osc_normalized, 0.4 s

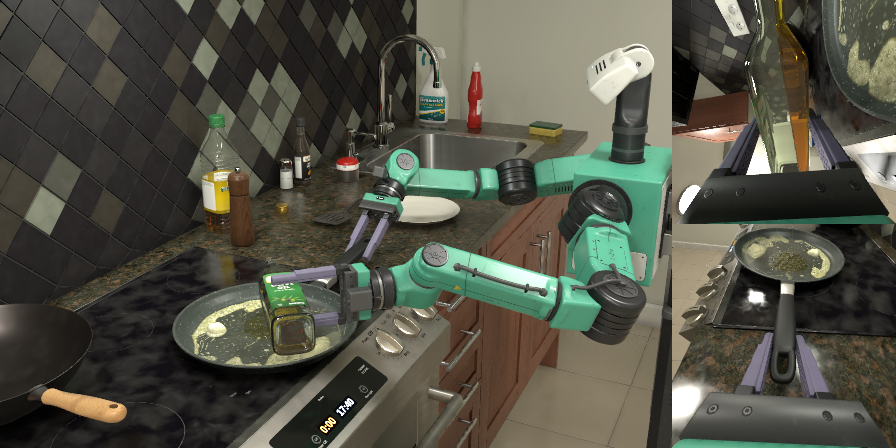R 516 264 37, 4 82 -58, 100 -5 1, 32. L 424 695 134, 72 69 0, -5 5 -100, 62. Camera -196 1610 670, 46 -81 -35, -87 -49 -3

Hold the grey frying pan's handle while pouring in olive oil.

[0.000, 0.000, 0.000, 0.000, 0.000, 0.000, 1.00, 0.000, 0.000, 0.000, 0.000, 0.000, 0.000, -0.28]
